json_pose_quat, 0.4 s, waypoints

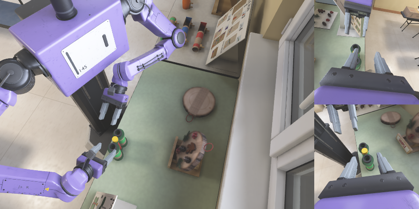R 335 -194 192, -25 78 -57, 95 31 0, 59. L 252 -102 225, 24 -78 -58, -96 -29 0, 48. Base. Camera 681 -236 1041, -35 34 -87, 73 68 -2
{"right": {"position": [0.335, -0.194, 0.192], "rotation": [0.374, -0.522, -0.717, -0.272], "gripper": 0.059}, "left": {"position": [0.252, -0.102, 0.225], "rotation": [0.275, 0.713, -0.529, 0.369], "gripper": 0.048}, "base": [0.000, 0.000, 0.000]}

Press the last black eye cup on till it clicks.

{"right": {"position": [0.323, -0.211, 0.232], "gripper": 0.071}, "left": {"position": [0.252, -0.102, 0.224]}}
